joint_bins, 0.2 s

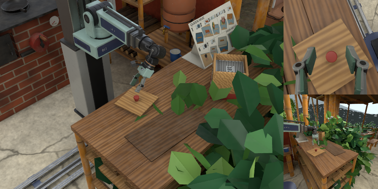R joints 2 85 18 17 -35 -96 -73, 498 -143 938, -20 -57 -80, -95 32 0, 56. Torso joints 671. Base. Camera 1552 -1044 2082, -56 50 -66, 69 72 -4

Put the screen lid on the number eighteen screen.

128 123 128 128 128 132 131 148 128 128 128 128
